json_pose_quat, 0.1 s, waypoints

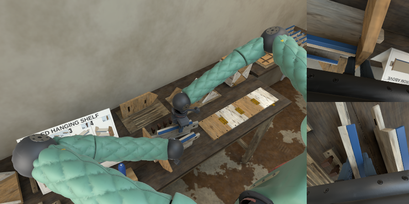R 639 -71 91, 0 -1 -100, -98 20 0, 25. L 605 101 104, 65 -1 -76, 1 100 -1, 12. Base. Camera 97 416 1045, 59 -36 -72, -54 -84 -3
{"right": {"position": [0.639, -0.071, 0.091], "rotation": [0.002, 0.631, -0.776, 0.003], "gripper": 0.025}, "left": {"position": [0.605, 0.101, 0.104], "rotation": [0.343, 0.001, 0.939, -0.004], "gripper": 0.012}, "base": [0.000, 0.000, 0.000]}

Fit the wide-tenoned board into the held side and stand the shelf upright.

{"right": {"position": [0.651, -0.069, 0.091], "rotation": [-0.002, 0.659, -0.752, 0.002], "gripper": 0.000}, "left": {"position": [0.604, 0.101, 0.105], "rotation": [0.344, -0.003, 0.939, 0.000], "gripper": 0.000}, "base": [0.000, -0.001, 0.000]}
